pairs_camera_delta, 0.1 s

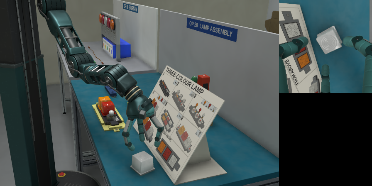R 14 167 1006, 11 98 19, -91 2 42, 78, tips 0 -47 152, 41 24 152, -41 24 152. Base. Camera 608, 1 -94 -35

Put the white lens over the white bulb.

position x=-2 y=-2 z=+0 rotation rx=-0.1 ry=+0.1 rz=-0.1 grip=-1 thumb thumb_x=+0 thumb_y=+0 thumb_z=+0 index index_x=+0 index_y=+0 index_z=+0 middle middle_x=-1 middle_y=+0 middle_z=+0 | base forward=+0 left=+0 turn_left=+0.0
